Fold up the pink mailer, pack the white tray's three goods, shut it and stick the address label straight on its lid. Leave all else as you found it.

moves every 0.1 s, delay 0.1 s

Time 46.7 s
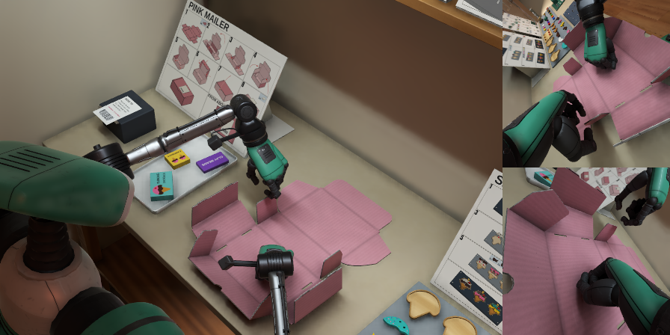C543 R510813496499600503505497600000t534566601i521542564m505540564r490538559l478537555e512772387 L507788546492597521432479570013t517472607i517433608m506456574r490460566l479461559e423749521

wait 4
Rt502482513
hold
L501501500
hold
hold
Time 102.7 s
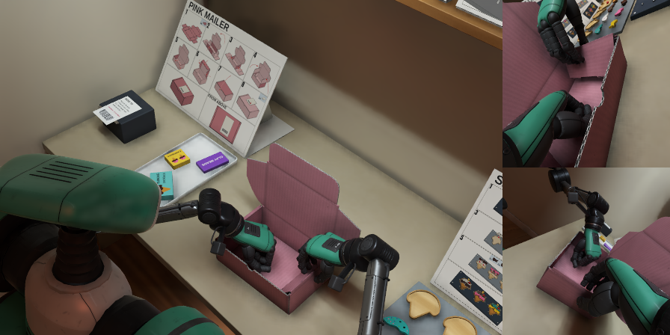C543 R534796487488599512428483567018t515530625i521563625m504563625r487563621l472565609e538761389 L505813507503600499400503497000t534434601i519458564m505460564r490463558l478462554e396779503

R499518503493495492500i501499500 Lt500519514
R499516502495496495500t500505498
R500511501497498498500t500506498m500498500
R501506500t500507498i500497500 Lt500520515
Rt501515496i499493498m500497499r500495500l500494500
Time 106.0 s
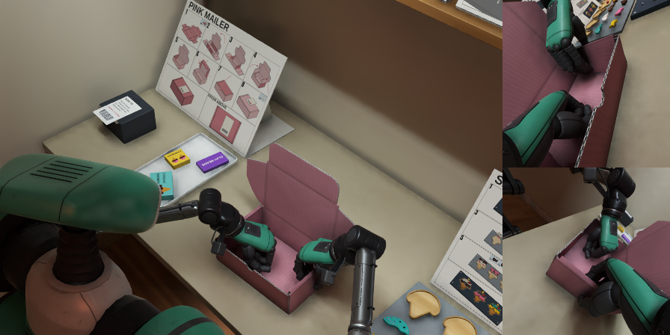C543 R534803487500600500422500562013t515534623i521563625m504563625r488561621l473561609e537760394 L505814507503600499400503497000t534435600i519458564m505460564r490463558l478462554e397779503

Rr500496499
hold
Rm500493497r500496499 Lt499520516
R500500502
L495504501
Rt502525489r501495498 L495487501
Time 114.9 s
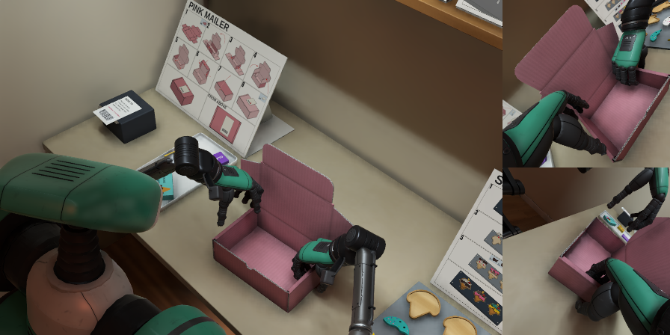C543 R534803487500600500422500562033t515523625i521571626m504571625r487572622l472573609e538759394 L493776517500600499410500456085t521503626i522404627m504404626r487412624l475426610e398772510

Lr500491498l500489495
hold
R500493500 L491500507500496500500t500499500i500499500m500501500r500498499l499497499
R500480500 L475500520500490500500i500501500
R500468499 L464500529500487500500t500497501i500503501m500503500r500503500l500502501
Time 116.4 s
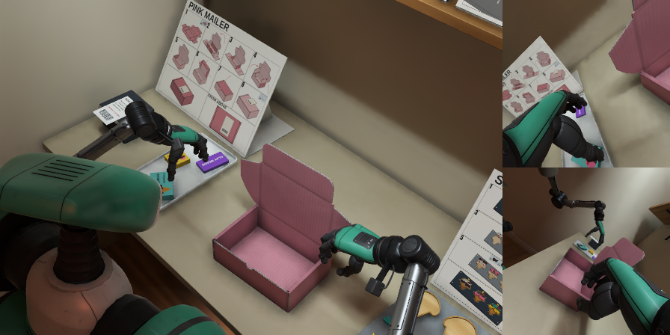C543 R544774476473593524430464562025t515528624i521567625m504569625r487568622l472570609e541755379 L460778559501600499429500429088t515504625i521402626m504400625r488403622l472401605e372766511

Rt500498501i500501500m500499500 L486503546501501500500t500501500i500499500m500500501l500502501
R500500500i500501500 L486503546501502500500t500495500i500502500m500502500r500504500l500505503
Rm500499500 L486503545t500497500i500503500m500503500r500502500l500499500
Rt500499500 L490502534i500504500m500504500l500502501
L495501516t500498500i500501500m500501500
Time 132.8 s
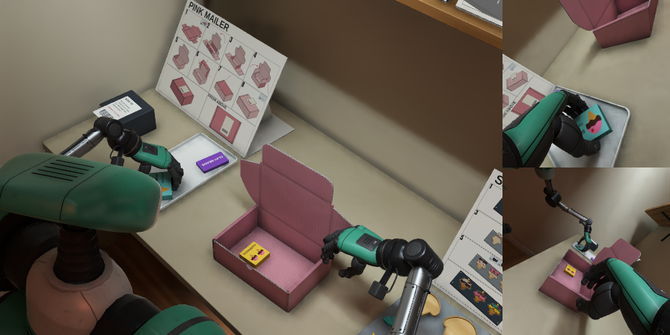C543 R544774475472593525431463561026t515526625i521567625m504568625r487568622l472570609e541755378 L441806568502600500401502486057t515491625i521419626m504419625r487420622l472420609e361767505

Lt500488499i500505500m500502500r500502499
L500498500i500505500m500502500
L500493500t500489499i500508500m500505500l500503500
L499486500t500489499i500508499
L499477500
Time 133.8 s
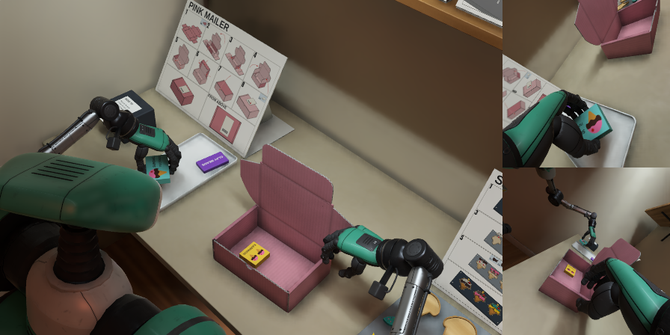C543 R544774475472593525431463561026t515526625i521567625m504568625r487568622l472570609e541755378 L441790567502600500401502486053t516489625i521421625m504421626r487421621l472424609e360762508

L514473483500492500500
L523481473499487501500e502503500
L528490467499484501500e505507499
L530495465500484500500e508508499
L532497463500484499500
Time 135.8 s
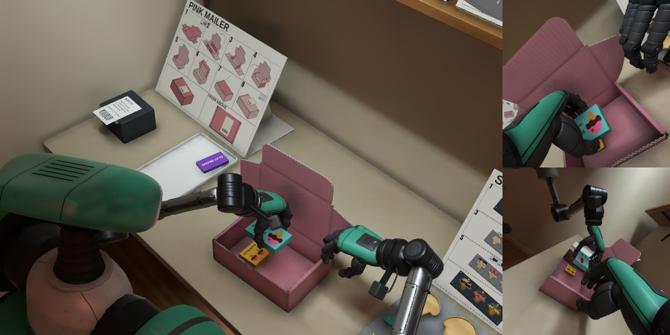C543 R544774475472593525430463561026t515526625i521567625m504568625r487568622l472570609e541755378 L514780502501600500432501427053t515489625i521421625m504421626r487421621l472424609e422771503

L510510491e507497498
L503503497
hold
hold
L499513500
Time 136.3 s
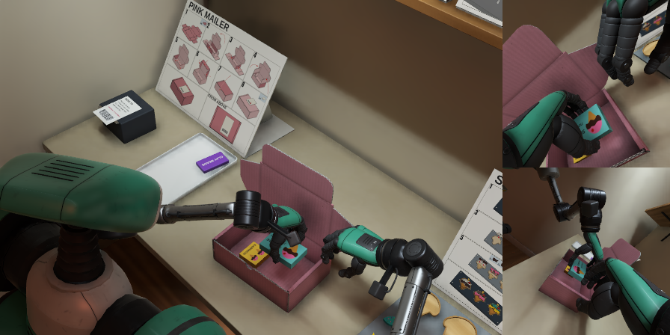C543 R544774475472593525431463561026t515526625i521567625m504568625r487568622l472570609e541755378 L520784497502600501433502425053t515489625i521421625m504421626r487421621l472424609e426768503

L499528500
L499534500
L499532499
L499529499
L499524499
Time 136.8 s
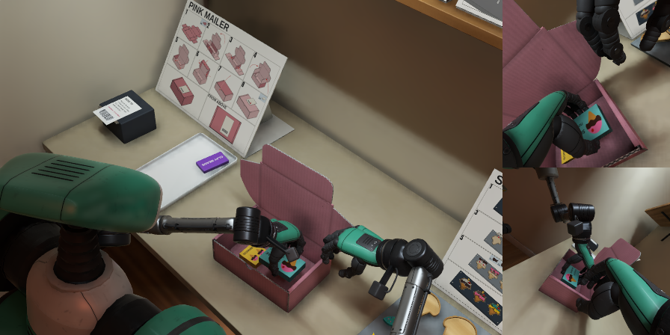C543 R544774475472593525431463561026t515526625i521567625m504568625r487568622l472570609e541755378 L519799497502600501433502425053t515489625i521421625m504421626r487421621l472424609e421774500

L499518500
L499513500e498501500
L500507500
hold
hold
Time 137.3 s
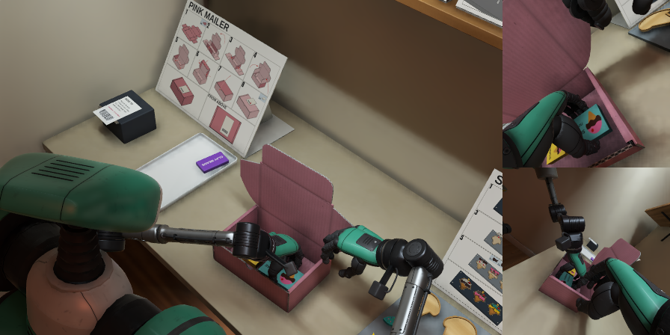C543 R544774475472593525431463561026t515526625i521567625m504568625r487568622l472570609e541755378 L519807497502600501434502425053t515489625i521421625m504421626r487421621l472424609e420775500

Lt500491499i500504500m500503499r500501500
Lt500497500i500502500m500501500
Lt500501500i500499500m500499500r500499500l500499500
Lt500501500i500499500m500499500l500498500
Lt500501500i500498500m500498500r500498500l500497500
Lt500502500i500498500m500497500r500497500l500497500
Lt500505500i500494500m500493500r500493500l500493500
Lt500505500i500493500m500493500r500492500l500488500
Lt500503500
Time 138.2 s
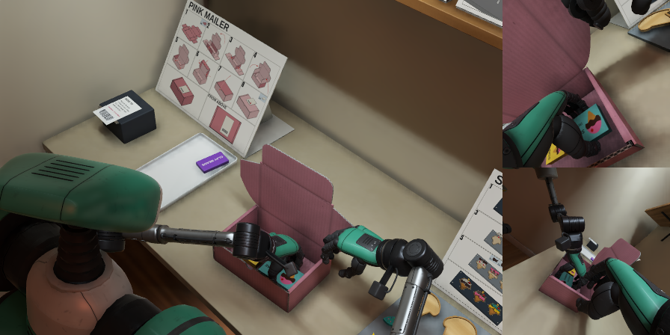C543 R544774475472593525431463561026t515526625i521567625m504568625r487568622l472570609e541755378 L519807497502600501433502425062t515493625i521417625m504416626r487416622l472419609e420775500

hold
L499498500
L499489500l501499500
L500478500t500499500
L501467500
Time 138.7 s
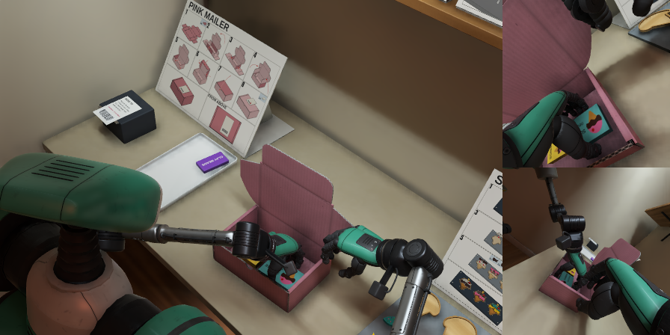C543 R544774475472593525431463561026t515526625i521567625m504568625r487568622l472570609e541755378 L519805497502600501434502425070t515496624i521412625m504411625r487411622l472409609e420774500

L500459500500499500500
L499455501
L497457503e511478513
L486464511500497501500e499477521
L473473521500494501500e486486520
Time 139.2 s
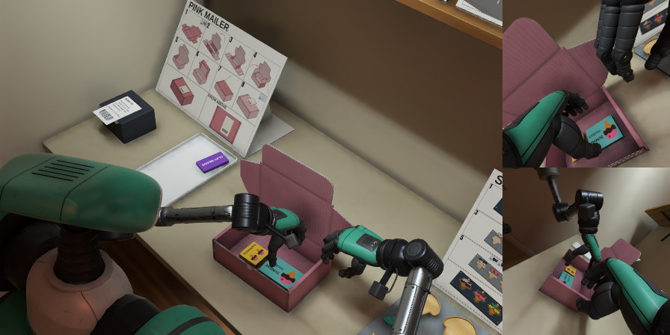C543 R544774475472593525431463561026t515526625i521567625m504568625r487568622l472570609e541755378 L519784497502600501434502425069t515495624i521411625m504411625r487411622l473410609e425767504

L463485529499492501500e473497517
L458495533499491501500e465502515
L456500534499491501500e460503513
L456500535499491501500e459502512
L456500535499490501500e459500510
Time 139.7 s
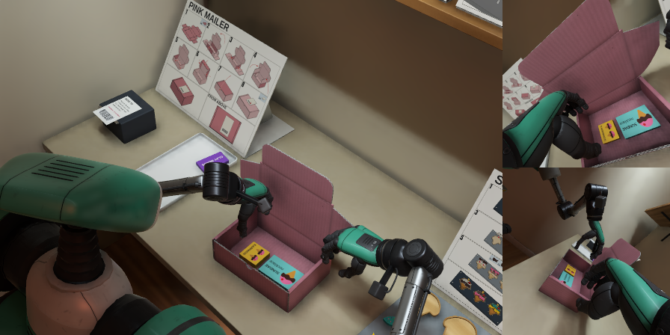C543 R544774475472593525431463561026t515526625i521567625m504568625r487568622l472570609e541755378 L499776512502600500446501416069t515495624i521411625m504411625r487411622l473410609e410765513

L458500536499489501500e461498507
L462499537499488501500e465496505
L466500539499487501500e471495504
L473501540499485501500e480495504
L481501540499484500500l499500500e490495503
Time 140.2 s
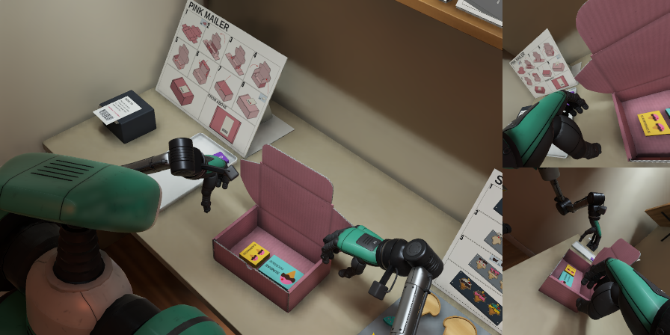C543 R544774475472593525431463561026t515526625i521567625m504568625r487568622l472570609e541755378 L476777534501600498467498406069t515495624i521411625m504411625r487411622l473410609e388763517

L488500538500484500500e499495503
L493500536500483501500
L498500534499483501500
L502501532499484500500
L503501532500484500500
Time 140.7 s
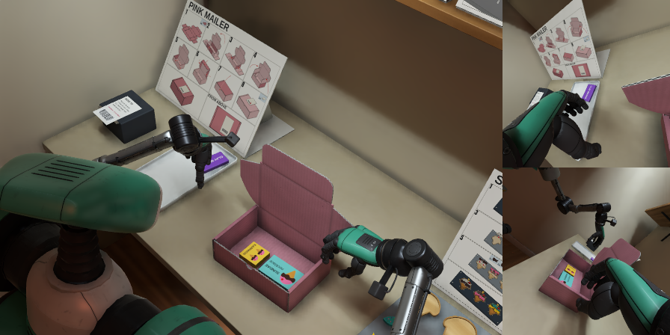C543 R544774475472593525431463561026t515526625i521567625m504568625r487568622l472570609e541755378 L471777552502600496495496400069t515495624i521411625m504411625r487411622l473412609e390761518

L504501532500483500500r500501500
L506501531500483500500t500499500i500501500m500501500
L507501530500484500500
L508500531500484500500
L508500531500483500500
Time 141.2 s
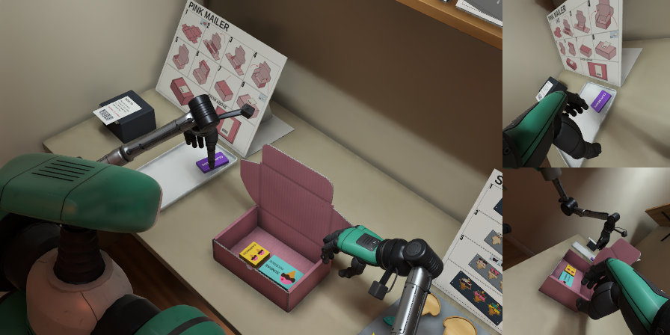C543 R544774475472593525430463561026t515526625i521567625m504568625r487568622l472570609e541755378 L473778569503600494526494404068t515495624i521412625m504412625r487411621l473412609e403757519

L508501531501483500500
L508505530501484500500
L506515524500488500500
L504524516500492500500
L502518508501496500500
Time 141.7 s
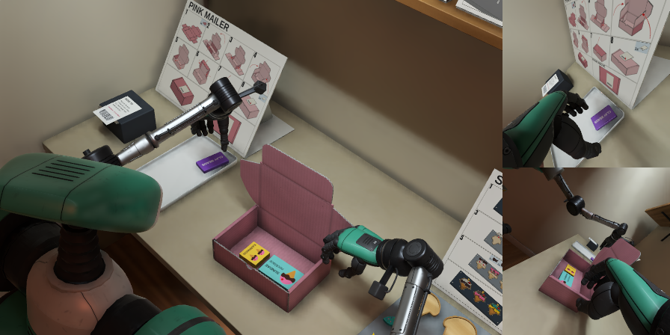C543 R544774475472593525431463561026t515526625i521567625m504568625r487568622l472570609e541755378 L477783586504600494553493416067t515494624i521412625m504412625r487411622l473412609e421748518

hold
hold
hold
L500519499
L500536499
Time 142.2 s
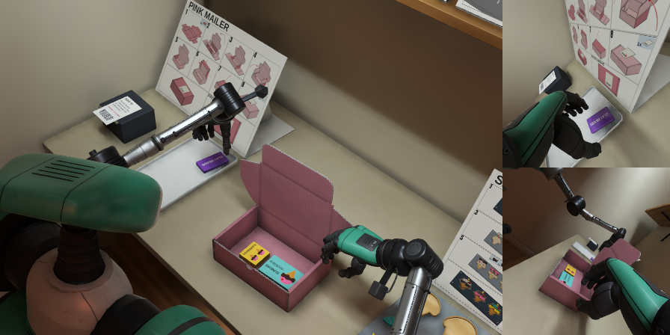C543 R544774475472593525431463561026t515526625i521567625m504568625r487568622l472570609e541755378 L478786587504600495555494417067t515494624i521412625m504412625r487411622l473412609e422750517

L500535499
L500524500
L500518500
L499516500
L497509504
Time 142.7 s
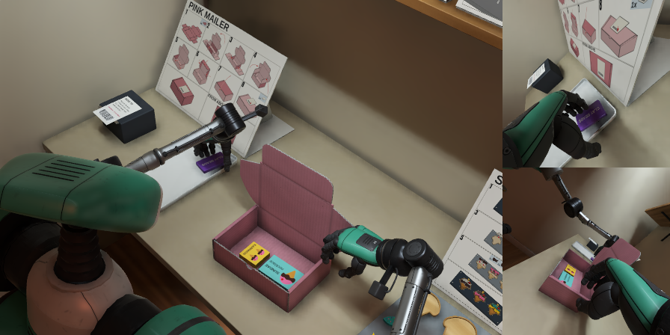C543 R544774475472593525431463561026t515526625i521567625m504568625r487568622l472570609e541755378 L478802587504600495555493417067t515494624i521412625m504412625r487412622l473412609e422754514

L494503508
L493501510m500498500
L492500512
L493497511501500500500i500499500
L494493511503500501500
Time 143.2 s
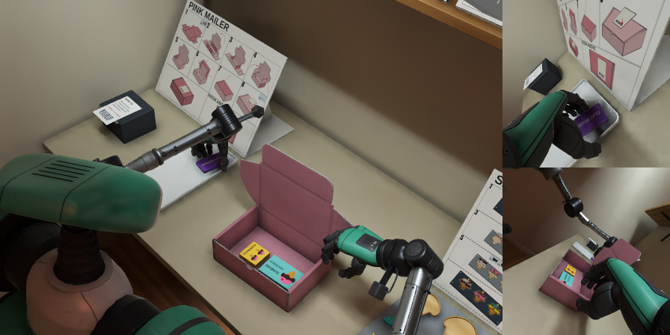C543 R544774475472593525431463561026t515526625i521567625m504568625r487568622l472570609e541755378 L474804591504600495555494417067t515494624i521413625m504412625r487412622l473412609e422752515

L493494515505500503500
L492499518506500504500
L495509512
L498517504
L500513500
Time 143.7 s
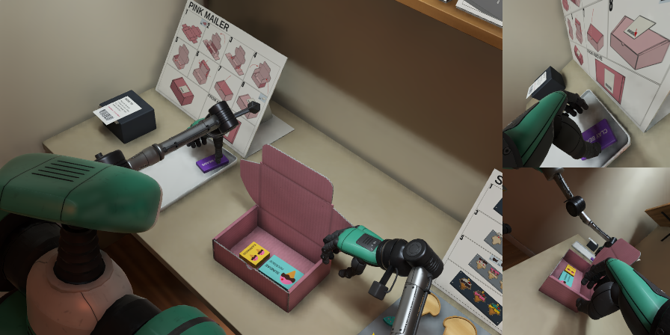C543 R544774475472593525431463561026t515526625i521567625m504568625r487568622l472570609e541755378 L471804598499600502555502417068t515494624i521412625m504412625r487412622l473412609e425749515

L499512499
Lt502497500
Lt502496501
Lt503495501
L498507500t503494501
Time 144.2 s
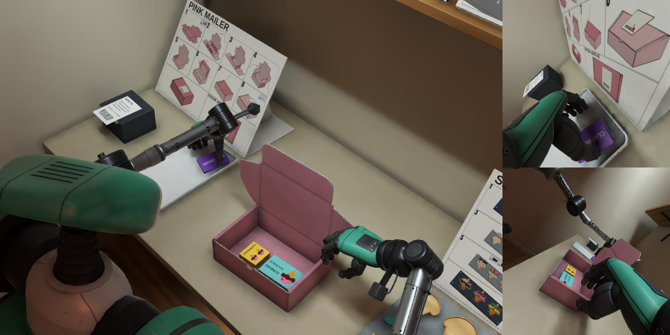C543 R544774475472593525431463561026t515526625i521567625m504568625r487568622l472570609e541755378 L472805598501600501555500416071t513498624i521412625m504412625r487412622l473412609e426749515

L498496500t504493501
L498483501e491498505
L499472501t501497500
L500467499t499502500
L500467498
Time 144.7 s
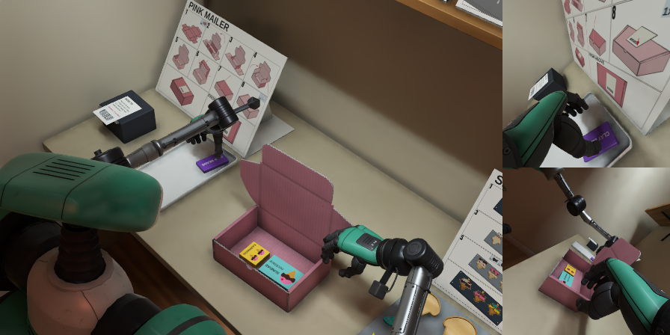C543 R544774475472593525431463561026t515526625i521567625m504568625r487568622l472570609e541755378 L471797599500600502555502417065t517491625i521412625m504412625r487412622l472411609e423747517

L500469499
L499482500t499501500
L500494500
hold
hold
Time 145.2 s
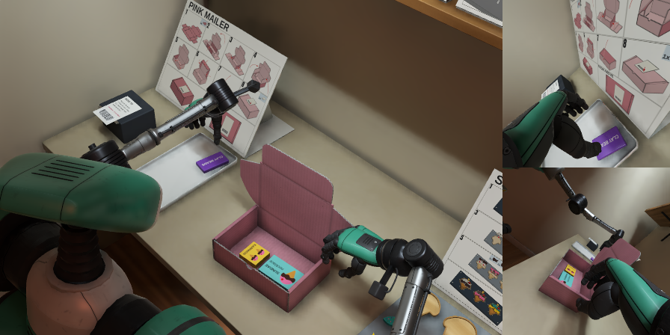C543 R544774475472593525431463561026t515526625i521567625m504568625r487568622l472570609e541755378 L471787598500600502555502417067t515494625i521412625m504412625r487412622l472411609e422745518

L506510488498499499500
L512520477496499497500
L514525474495500497500
L512524477496500497500
L507521485497500498500
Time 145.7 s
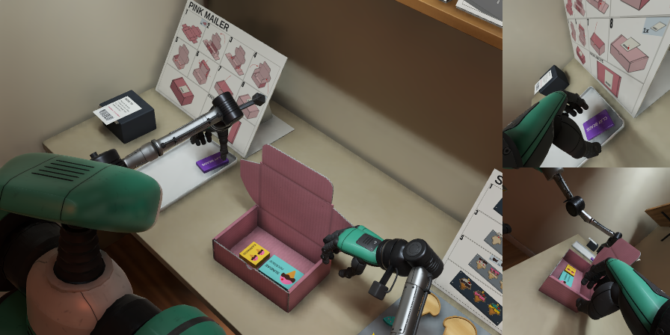C543 R544774475472593525431463561026t515526625i521567625m504568625r487568622l472570609e541755378 L476795589503600496556495417067t515494625i521412625m504412625r487412622l472411609e422750517

L503518493
L501517498
L500515500
L499509501
hold
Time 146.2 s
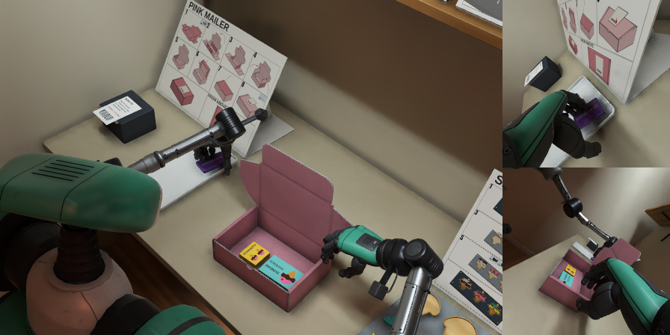C543 R544774475472593525431463561026t515526625i521567625m504568625r487568622l472570609e541755378 L478804587504600495556493417067t515494625i521412625m504412625r487412622l472411609e422754514

hold
hold
L497503504m501500501
L494503509
L491503511m501498501
L491502511
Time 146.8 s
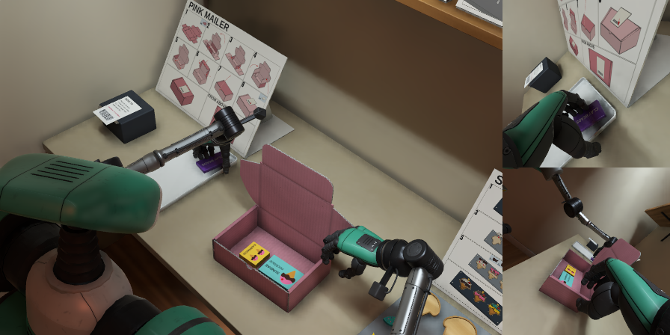C543 R544774475472593525431463561026t515526625i521567625m504568625r487568622l472570609e541755378 L476804589504600495556494417065t515494625i521413625m505415625r487412622l472411609e422753515

L492497511500499500500i500498500m500496501
L493493512502499501500m500495501
L493492516505500503500i500501500m499499500
L491496518506500504500i500501500
L494498512m500501500
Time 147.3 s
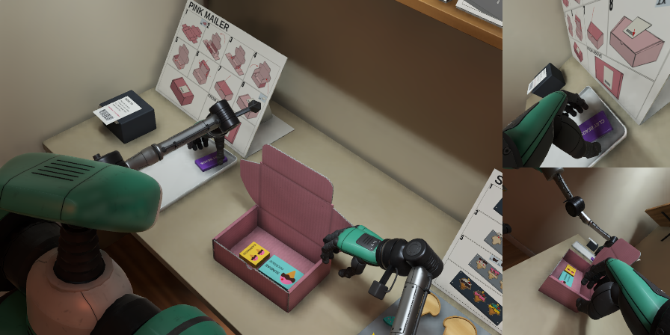C543 R544774475472593525430463561026t515526625i521567625m504568625r487568622l472570609e541755378 L471802597500600501556500417068t515494625i521412625m504411626r487412622l472411609e424749516

hold
hold
hold
L501501496r500503500l500501500
L503502492501499500500t500496500i500502500m500501499r500506500l500504500
L505503491501498500500t500499500m500502500r500502500l500499500
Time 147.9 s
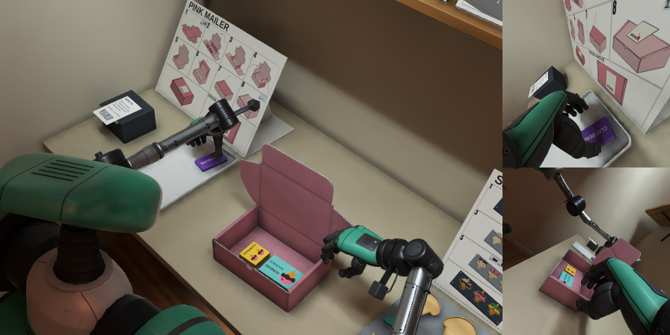C543 R544774475472593525431463561026t515526625i521567625m504568625r487568622l472570609e541755378 L471802598500600502557501418067t515494625i521412625m504412626r487412622l473412610e424749516

L505503492500498500500t500497500i500505500m500505500r500503500l499499499
L503506494t500497500m500505500l499498499
L501509497i500503500l500499499
L500511499m500501500l500499498
L499511500t500494500i500504500m500502500
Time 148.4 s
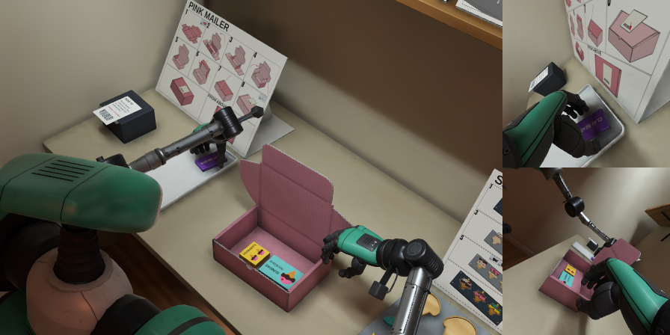C543 R544774475472593525431463561026t515526625i521567625m504568625r487568622l472570609e541755378 L473805594499600502558502419058t515490625i521418625m504417625r487417622l473417611e425751514

Lt500500499i500501500m500501500l499498498
L499503500t500499500l499499499
hold
Li500499500
L500502500t500497500i500502500m500502500r500503500l500502500
L500500500t500496500m500501500
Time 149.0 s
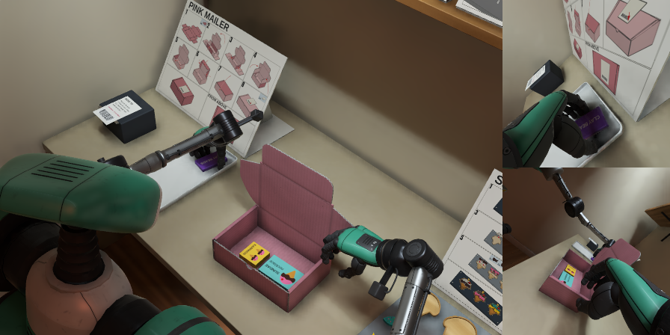C543 R544774475472593525431463561026t515526625i521567625m504568625r487568622l472570609e541755378 L473807594500600502558501419055t515488624i521419625m504418625r487418622l472416609e425752514

L499498500t501491500i500504500m500502500
L499498501t501487498i500506499m500503499
Lt500501500i500499500m500501500
L500498500t499506500
Lt499503500i500499500m500502500r500503500l500505500
